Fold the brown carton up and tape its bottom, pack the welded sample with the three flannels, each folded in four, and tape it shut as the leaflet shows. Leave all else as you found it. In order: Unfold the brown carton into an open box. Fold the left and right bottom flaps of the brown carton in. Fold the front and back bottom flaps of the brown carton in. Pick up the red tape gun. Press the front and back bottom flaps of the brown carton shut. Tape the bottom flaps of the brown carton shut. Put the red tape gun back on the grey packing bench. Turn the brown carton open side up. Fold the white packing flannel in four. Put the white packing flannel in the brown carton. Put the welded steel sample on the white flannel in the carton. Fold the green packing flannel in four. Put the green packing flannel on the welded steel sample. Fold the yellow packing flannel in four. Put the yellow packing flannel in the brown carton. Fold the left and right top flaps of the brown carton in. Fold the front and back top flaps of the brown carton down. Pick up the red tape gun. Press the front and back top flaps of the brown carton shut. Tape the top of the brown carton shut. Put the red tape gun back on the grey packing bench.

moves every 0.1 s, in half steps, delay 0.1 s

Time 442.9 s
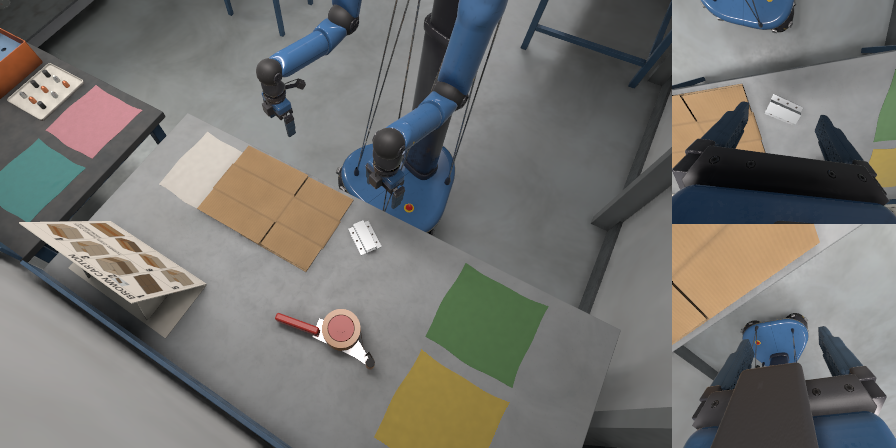C565 R439785474500600500437500578094e492733534 L519768397500600500563500422094e566734456

hold
B502498503
B507492511
B515484522
B522476531
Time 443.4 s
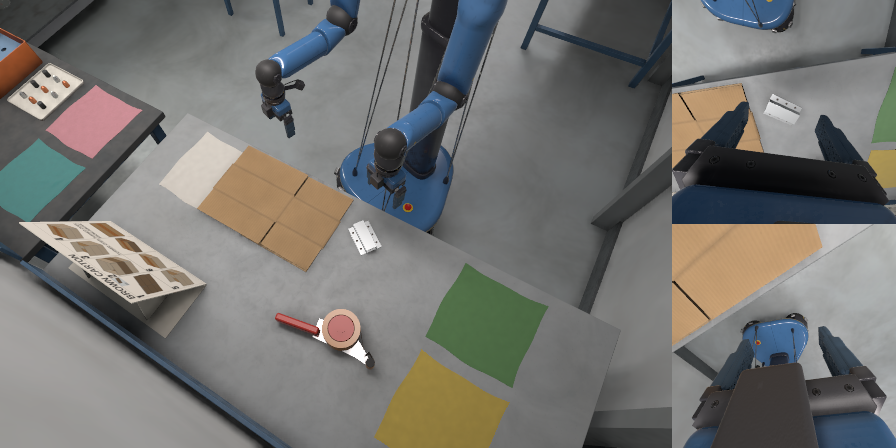C565 R438785472500600500435500576094e490733533 L519768396499600500565500424094e565734457

B527470539
B531466545
B534465548
B534464549
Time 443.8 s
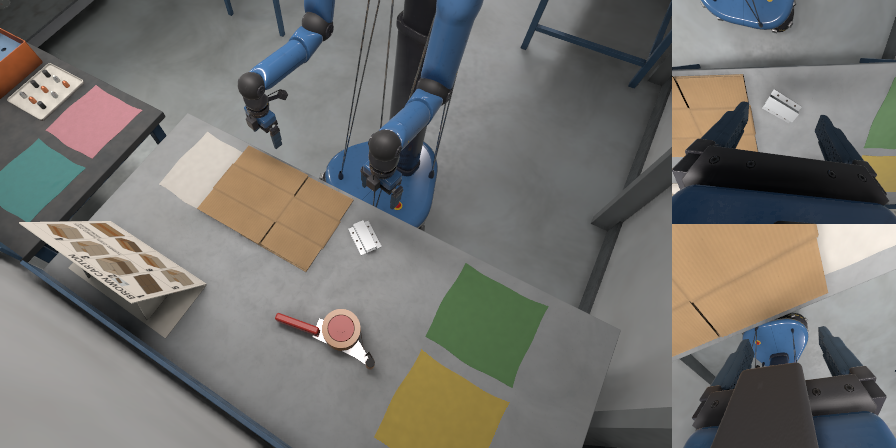C565 R425785460500600500426500568094e472733528 L516768395500600500574500432094e555734460

B532466548
B530469544
B526473537
B519479529
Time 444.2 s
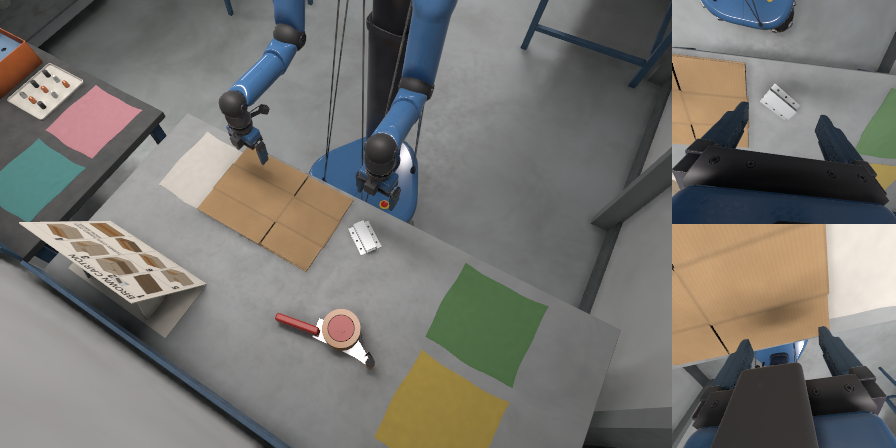C565 R415785444500600500418500557094e451733518 L514768393500600500583500444094e543734463

B512486519
hold
L508498503
hold
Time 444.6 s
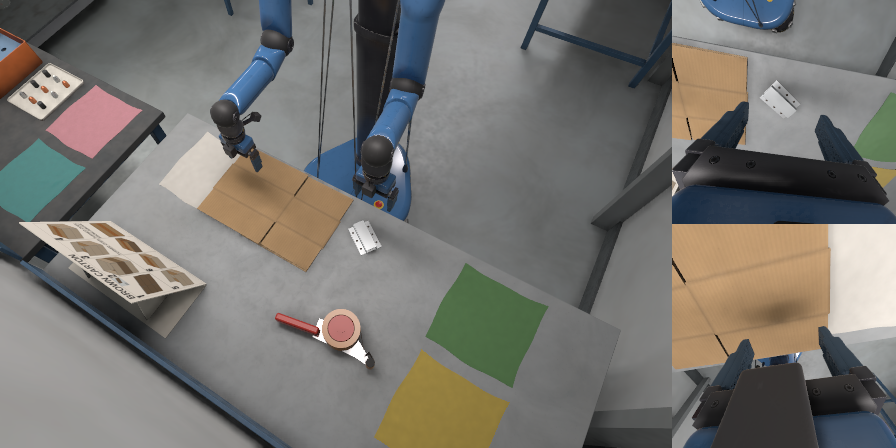C565 R411786439500600500415500553094e442733512 L512768392500600500585500447094e538734464

hold
hold
hold
hold
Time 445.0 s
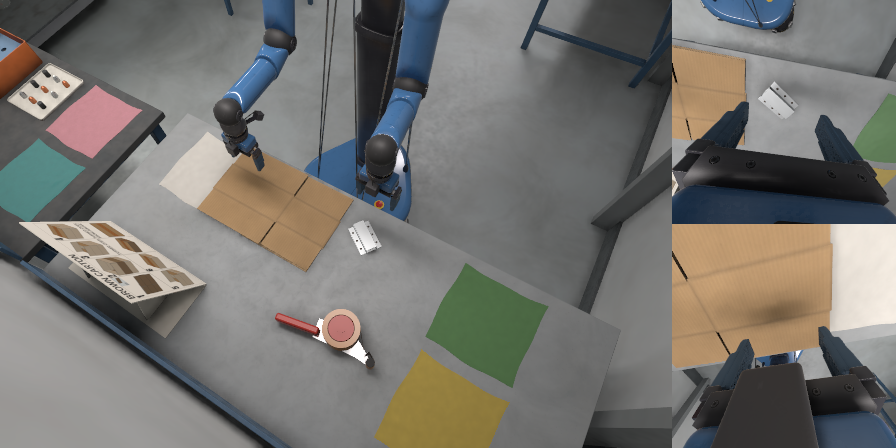C565 R413785439500600500415500553094e443733513 L514768392500600500585500447094e538734464

hold
hold
hold
R497500501500504500500 L498502499500494500500
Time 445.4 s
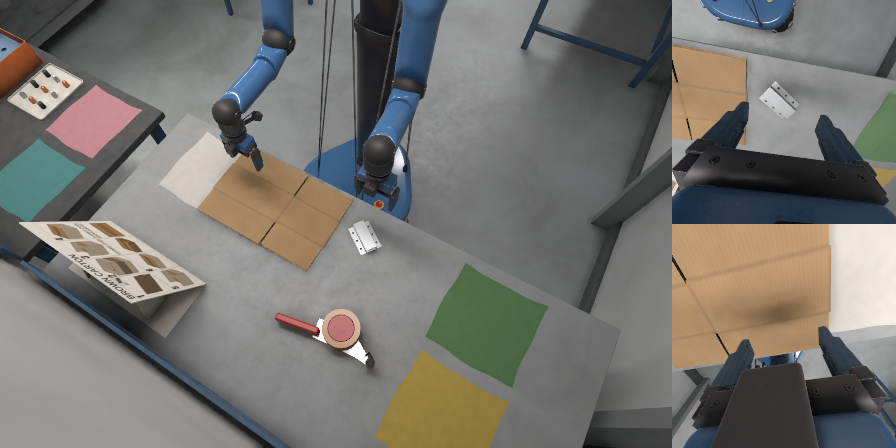C565 R412785439500600500415500553094e442733513 L513768392500600500585500447094e538734464

R492504502500510500496 L492506497500488500496
R487506502500518500500 L486512496500484500500
R483506501500524500492 L484514495500478500492
R480506502500528500500 L483516494500472500500
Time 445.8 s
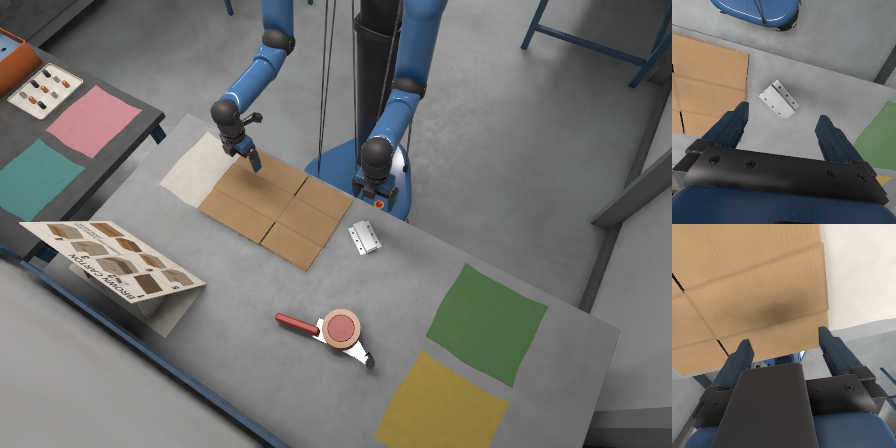C565 R410786439500600500421500561094e442733513 L511770392500600500590500456093e538734464

R481508505500530500492 L480520495500468500495
R480508506500532500500 L478520494500466500500
R478508505500532500496 L479520492500466500497
R476508504500532500500 L478520494500466500500
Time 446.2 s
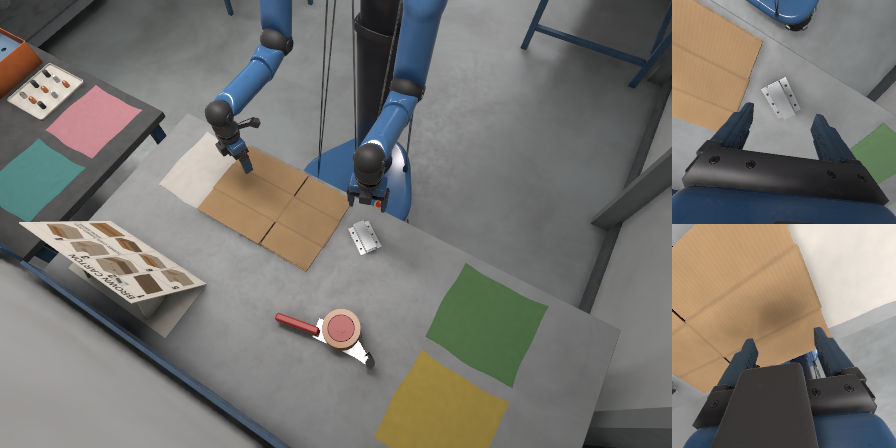C565 R406788440500600500438500578078e441732512 L507774390500600500598500480079e537734462

R477510502500532500496 L478520494499466502496
R477510502500532500500 L478520494499468502500
R478508505499532502496 L478520494500468500496
R479508503499532502500 L478520494500466500500
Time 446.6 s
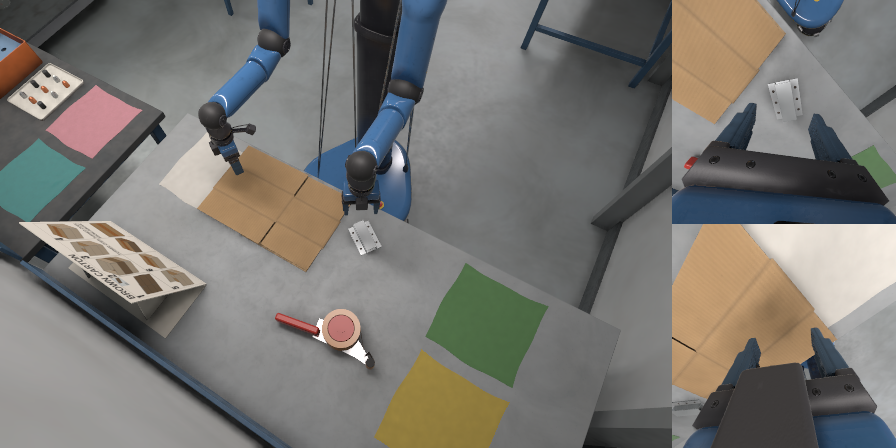C565 R400790441500600500459500591070e439732511 L502779389500600500600500506071e535734460

R479508503500532500497 L479520492499466502496
R476508504500532500500 L480520495500468500500
R478510505500532500496 L478520494500468500496
R479508503500532500500 L478520494500466500500
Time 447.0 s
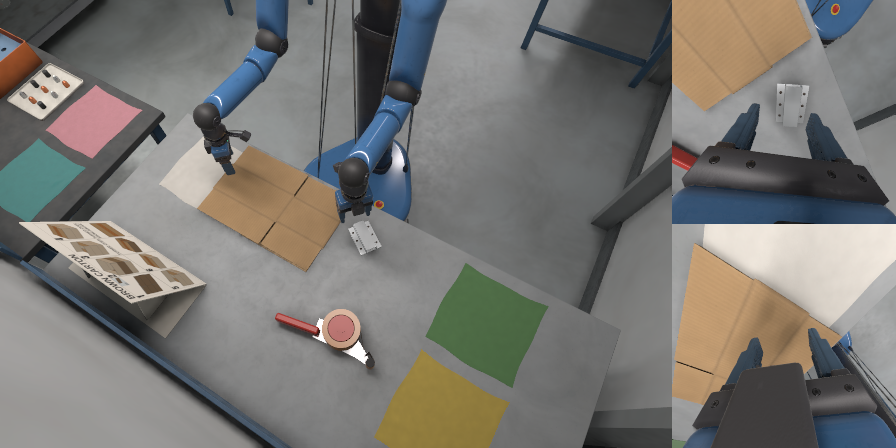C565 R396792441500600500480500598067e437731510 L498783387500600500596500529066e533733458

R477508502500532500496 L478520494500466500496
R477508502500530500500 L478520494499468502500
R478508505500530500496 L479520492499468502496
R478508505500532500500 L481520493500466500500
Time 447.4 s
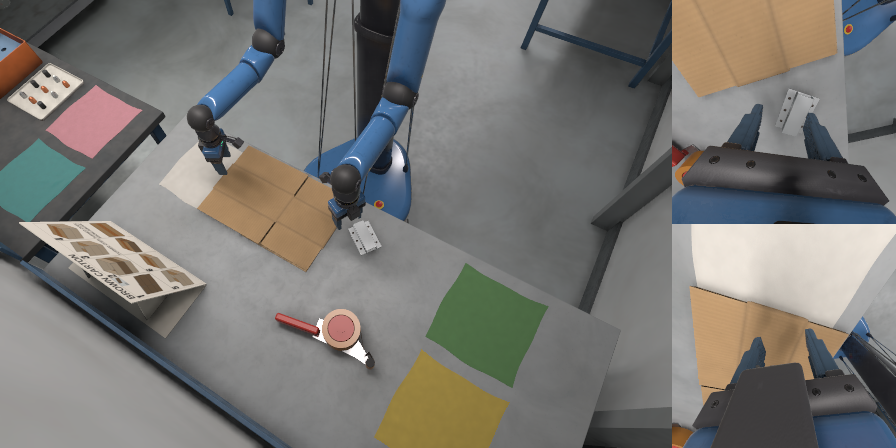C565 R390794442500600500508500600055e435731509 L492789385500600500583500555055e531732455

R479508503500532500496 L480520495500466500496
R477508502499532502500 L478520494499468502500
R476510504501532503496 L478520494500468500496
R478510505500532500500 L478524494500468500500
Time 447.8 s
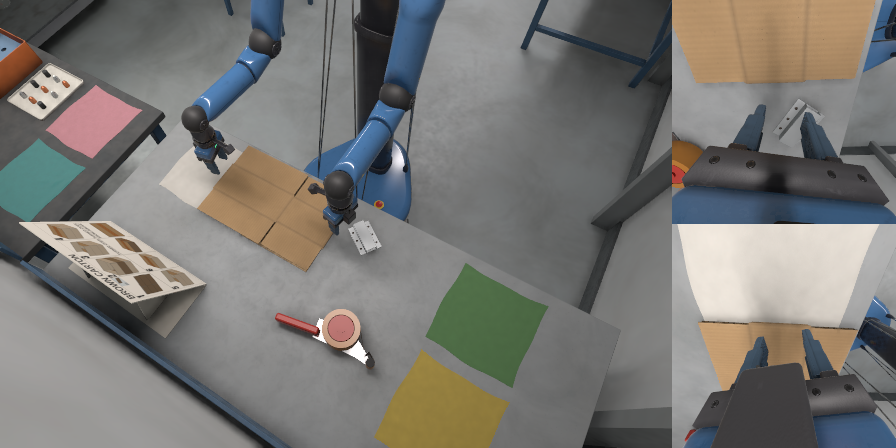C565 R386796443500600500530500596051e433730508 L488793384500600500569500573050e529731453

R481512505500530500500 L478532494499470502500
R485530502500522500500 L487548499500480500500
R493548500500512500500 L493558500500492500500
R497544501 L497550501
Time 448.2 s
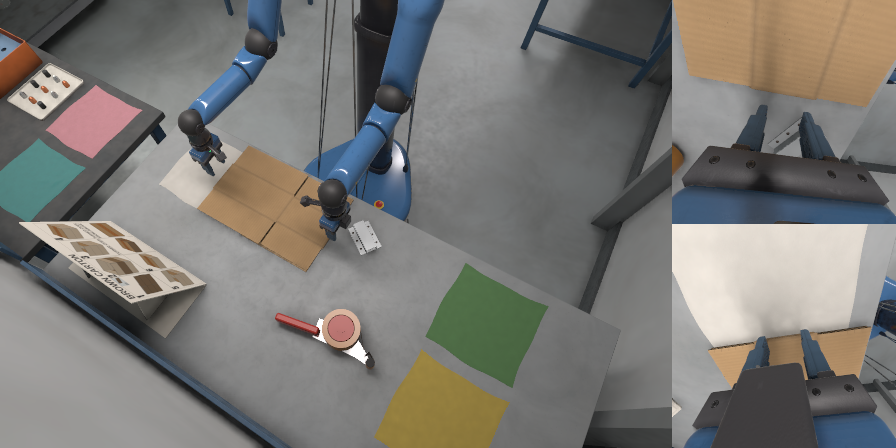C565 R382800444500600500550500587047e430729506 L484801383500600500552500586046e526730450

R500532500 L499534502
R500516500 L500516500
L500504500
hold
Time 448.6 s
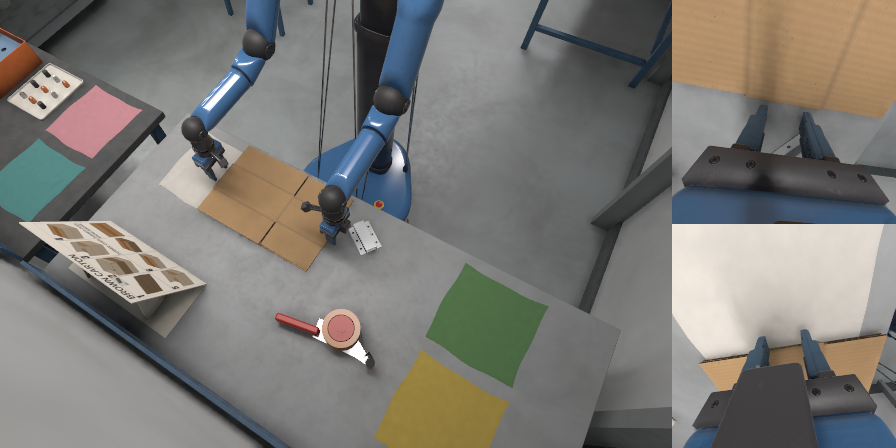C565 R381808444500600500551500586047e429728504 L483809383500600500551500586046e525729448

hold
hold
R500502500 L500502500
R500504500 L500504500
R500506500 L500506500
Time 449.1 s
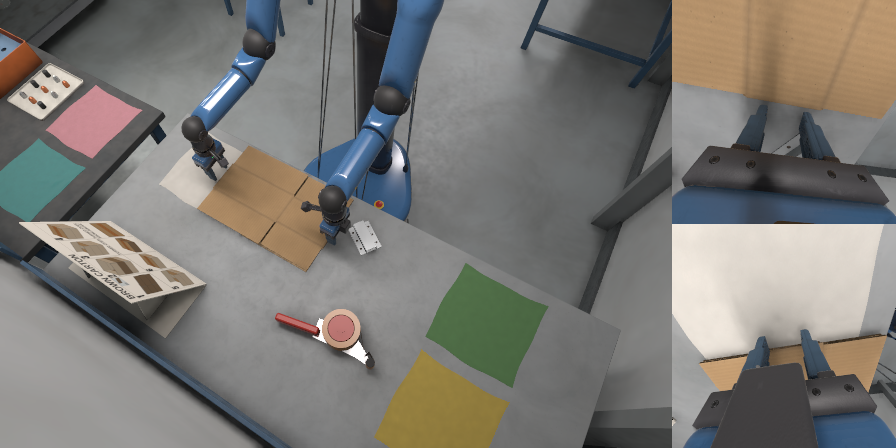C565 R381808444500600500551500586047e429728504 L483809383500600500551500586046e525729448

R500506500 L500508500
R500506500 L500510500
R500508500 L500510500
R499508502 L500510500
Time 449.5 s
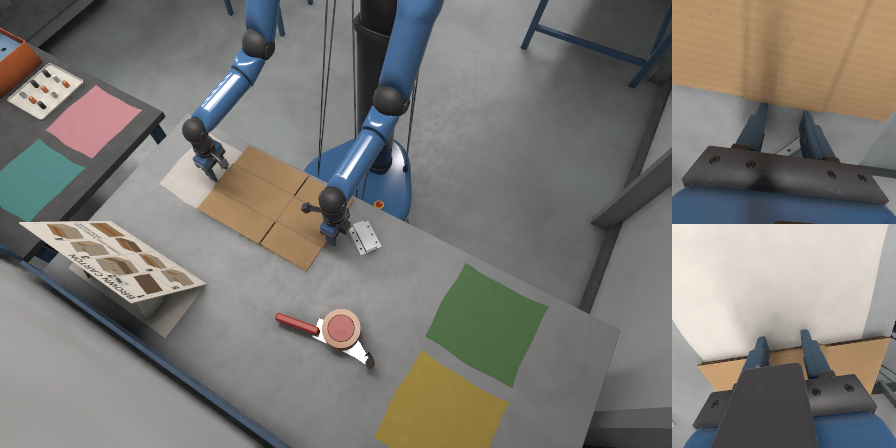C565 R381810444500600500551500586047e428728504 L483811383500600500551500586046e524729447

R499506502 L499510502
R500506500 L499508502
R500498500 L500500500
R500496500
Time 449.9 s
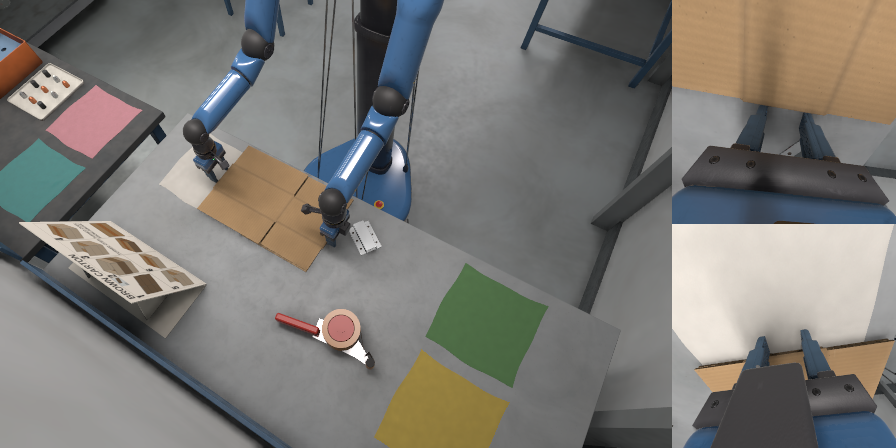C565 R381811444500600500551500586047e428727503 L483813383500600500551500586047e524728447

L500500500
hold
hold
hold
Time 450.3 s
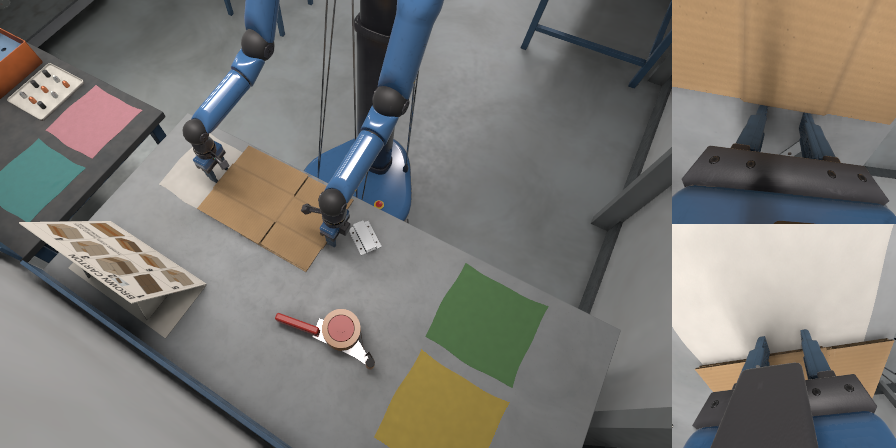C565 R381811444500600500551500586047e428728504 L483813383500600500551500586046e524729447

L499500502
R503500499
R504500498 L498498503
R504500498 L496498502
R504500498
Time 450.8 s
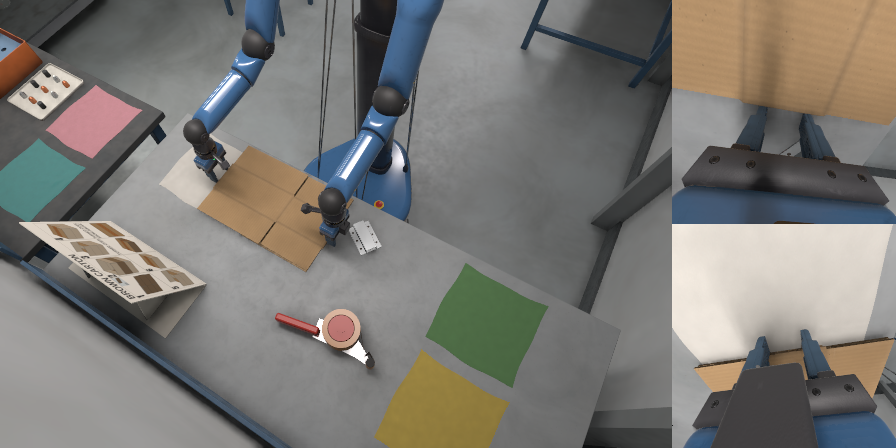C565 R381811443500600500551500586047e428728504 L483813383500600500551500586046e524729447

R504500498 L497500501498500499500
R504500498 L498500503
R504500498
hold
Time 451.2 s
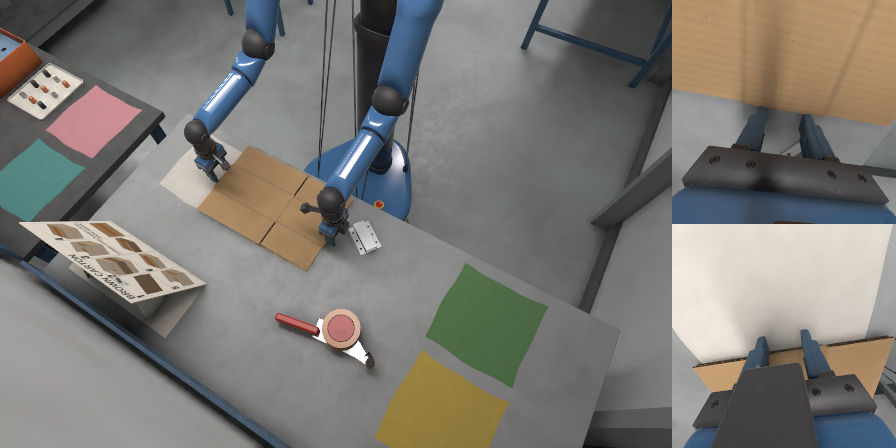C565 R382811443500600500551500586047e428727503 L482813383501600499551500586046e524729447

hold
R507500497
hold
R509498496 L496500502
R510496495
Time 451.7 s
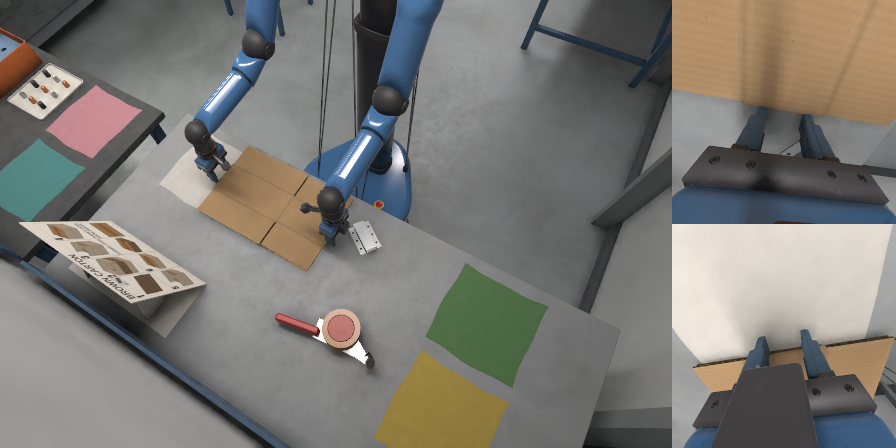C565 R382811443499600500551500586047e428728503 L482813383501600499551500586046e524729447

R510492495
R510488495
R510486495
R510486495
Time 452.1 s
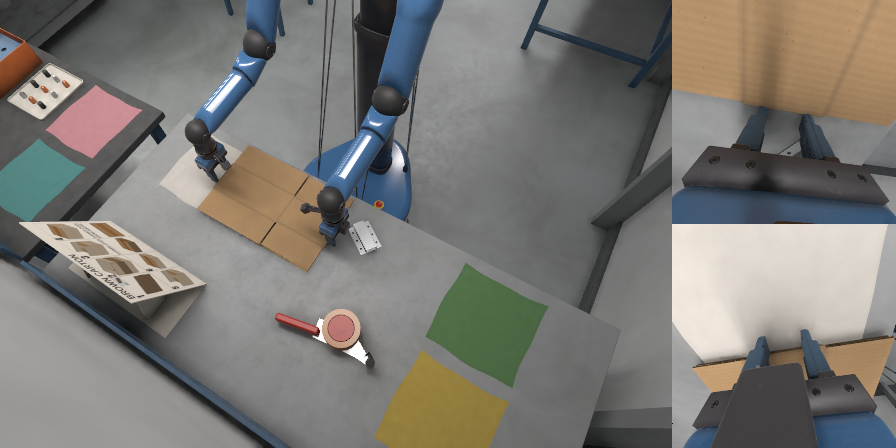C565 R382810443499600501551500586047e429728504 L483813383501600499551500586046e524729447

R509486494
R509488494
R510488495
R510486495
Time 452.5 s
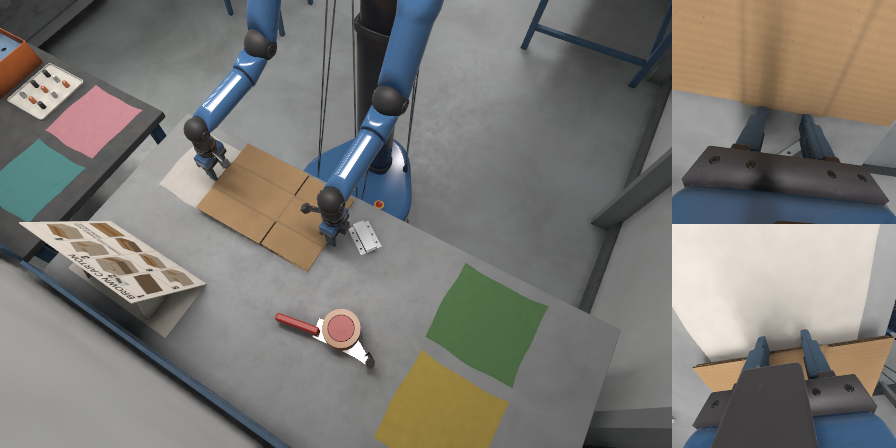C565 R383807443498600501551500586047e430728504 L483813383502600499551500586046e524729447

R510488495
R510490495
R510492495
R510496495
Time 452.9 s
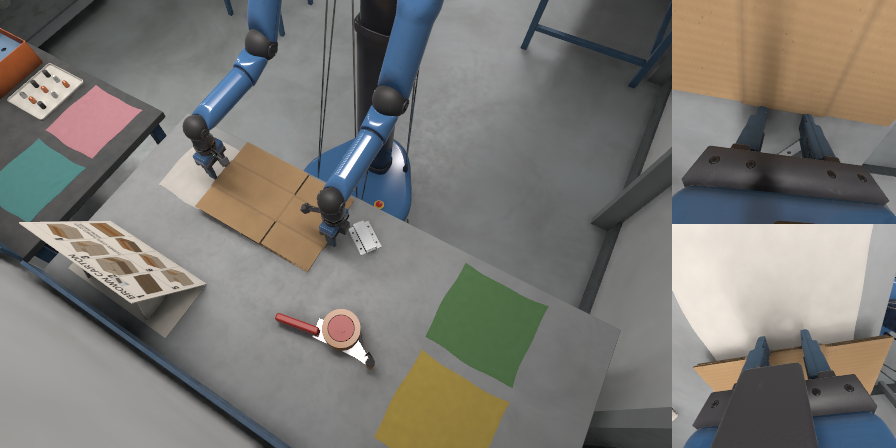C565 R383804443498600501551500586047e430729505 L483813383502600499551500586046e524729447

R510498495
hold
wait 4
R511500493 L490500505
L489500507
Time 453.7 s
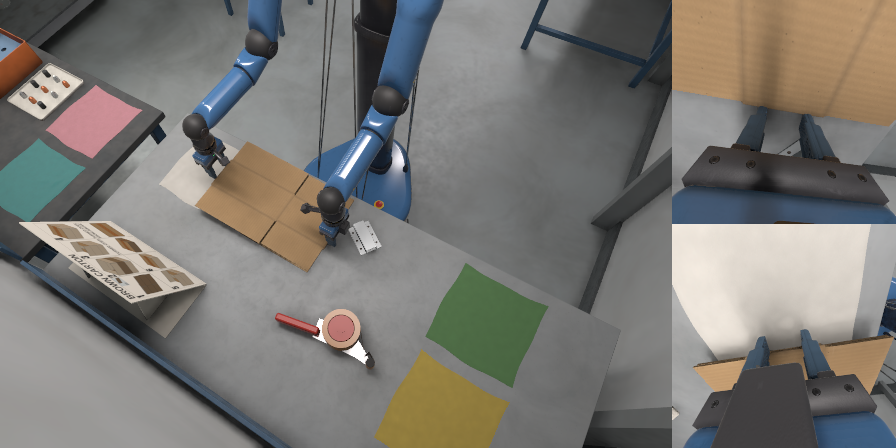C565 R383803442498600501551500586047e430729505 L483813383502600499551500586046e524729447

R514500492
L489500507
R514502492 L489500507
L486500508
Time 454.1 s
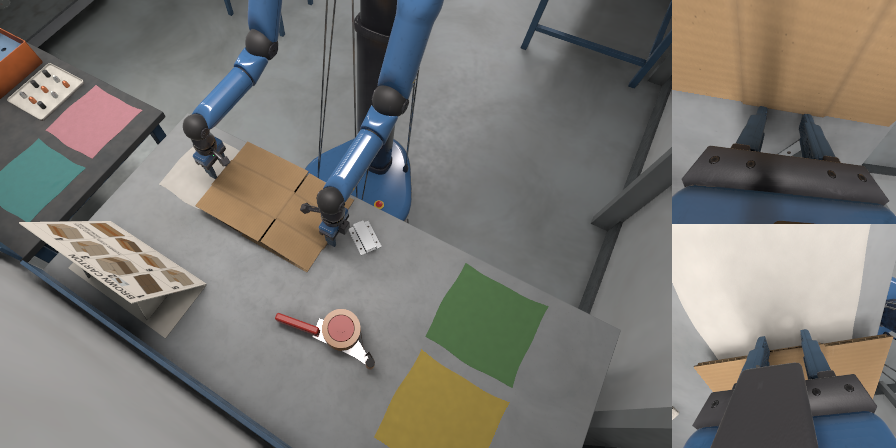C565 R383803442498600501551500586047e431729505 L483812383502600498551500586046e524729447

hold
hold
hold
R517498492
R517494492
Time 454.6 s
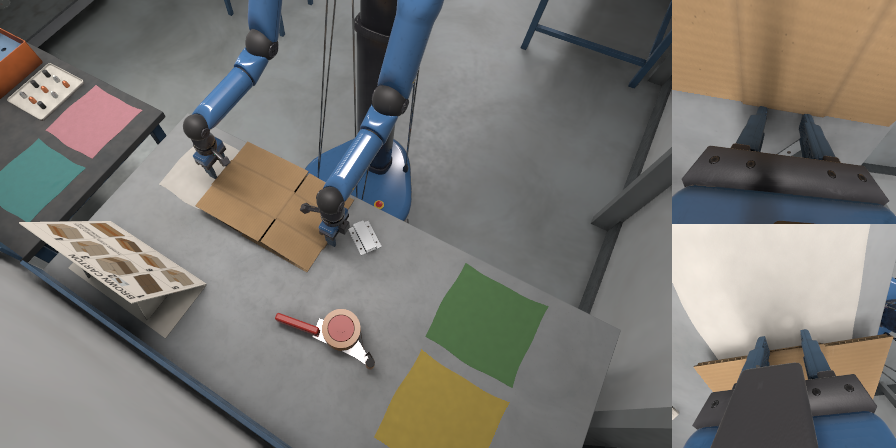C565 R383803442498600501551500586047e431729505 L483812383502600498551500586046e523729447

R518490490
R518486490
R520482491
R521480489
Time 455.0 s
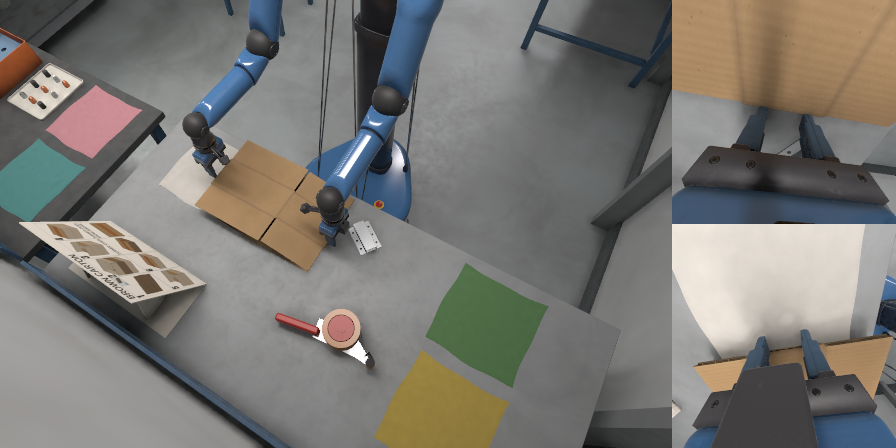C565 R384800442497600501551500586047e431729505 L483812383502600498551500586046e523729447

R521480489
R521480489
R522480488
R522482488
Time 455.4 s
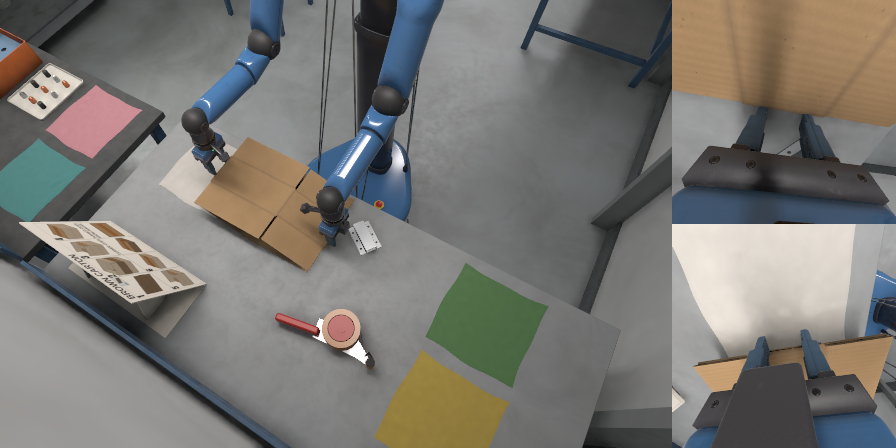C565 R385796441497600501551500586047e432729506 L483812383502600498551500586046e523729447

R522484488
R522484488
R525484487
R525486487
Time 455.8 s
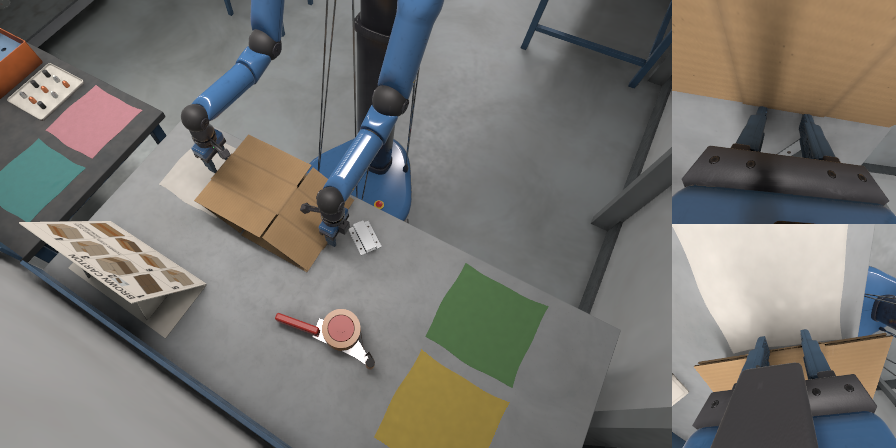C565 R387790440498600501551500586047e433729506 L483813383502600498551500586046e523729447

R525486487
R525488487
R525490487
R525490487
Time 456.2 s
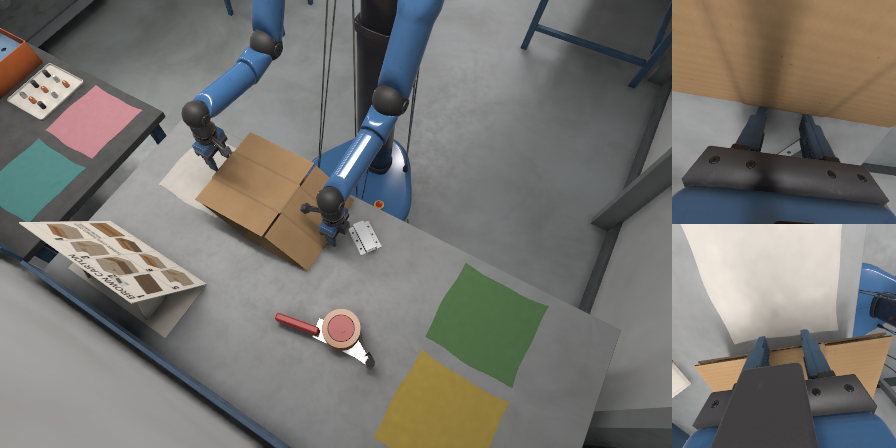C565 R390785438498600501551500586047e434729505 L483813383502600498551500586046e523729447

R526492485
R526492485
R525496487
R522500488
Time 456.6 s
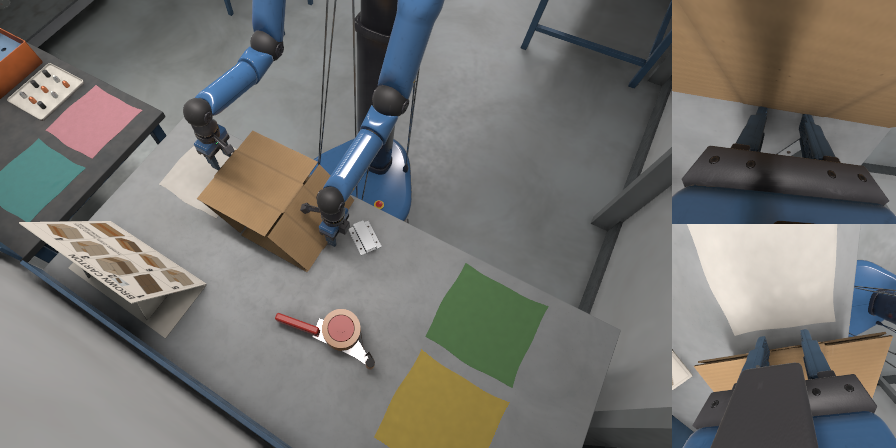C565 R393781436498600501551500586047e434729504 L483813383502600498551500586046e523729447

R518504490
R515506491
hold
hold
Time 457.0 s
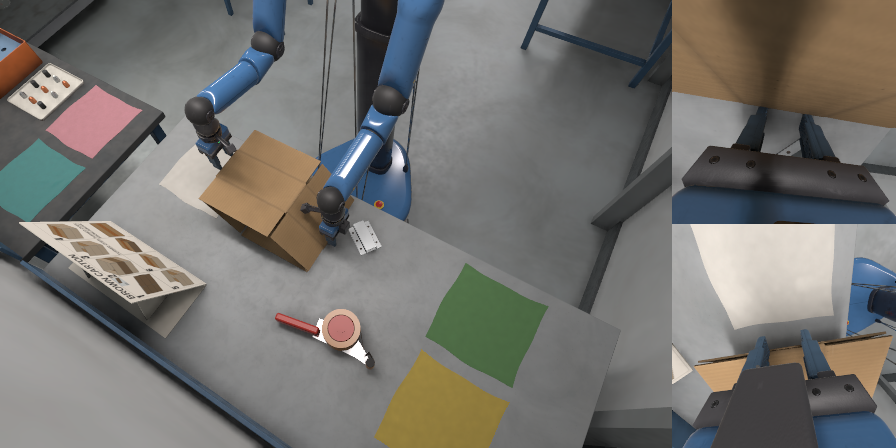C565 R396777435499600501551500586047e435729503 L483813383502600498551500586046e523729447

hold
R510512495 L484498507505502508500
R513508494 L484498507505502510500
R517506492 L484498507509500512500
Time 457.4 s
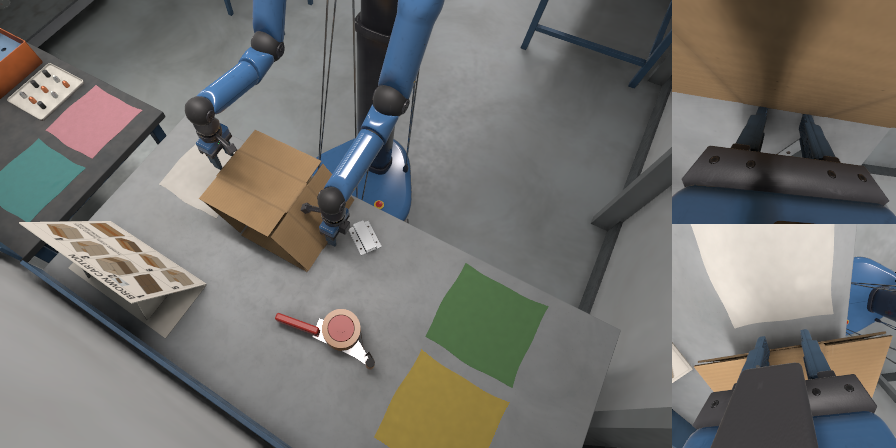C565 R396777434499600501551500586047e435729503 L483812383501600499551500586046e524729447

R520504491 L485498505509500515500
R522502488 L487498506510502518500
R523502486 L487498506512502519500
R525502487 L487498506512500519500
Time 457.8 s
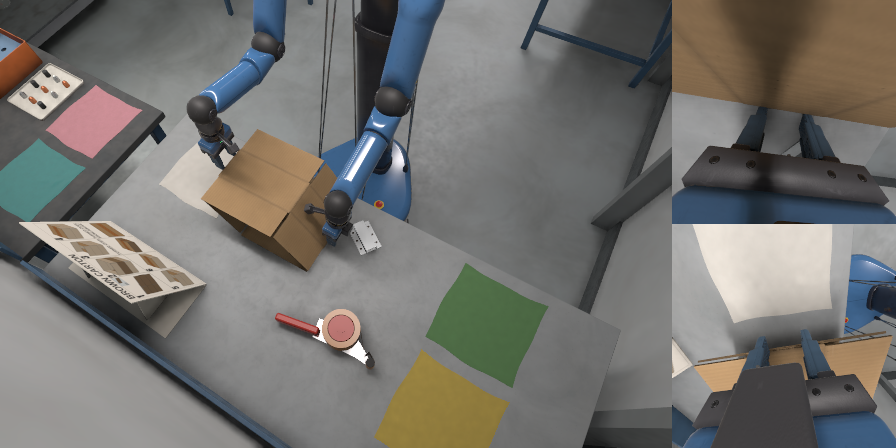C565 R399774433499600501551500586047e435729503 L483812383492600505551500586046e525729446

R525502487 L487496506512500519500
R523502486 L487496506512502519500
R522504488 L487498506510502518500
R522504488 L487498506510500518500
